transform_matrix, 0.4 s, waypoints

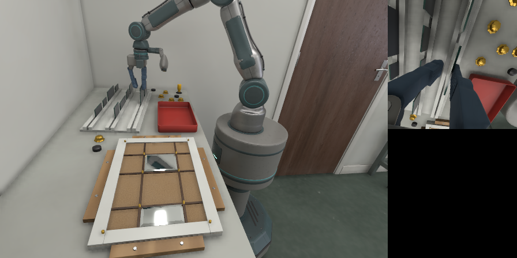R 526 -187 95, 0 0 -100, -100 7 0, 21. Base. Camera 440 808 405, -17 -86 -48, -99 15 8
matrix: -0.070 -0.998 0.001 0.526 -0.998 0.070 0.004 -0.187 -0.004 -0.001 -1.000 0.095; gripper: 0.021
base: 0.000 0.000 0.000

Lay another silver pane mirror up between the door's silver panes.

matrix: -0.070 -0.998 0.004 0.526 -0.998 0.070 0.003 -0.187 -0.003 -0.003 -1.000 0.087; gripper: 0.000
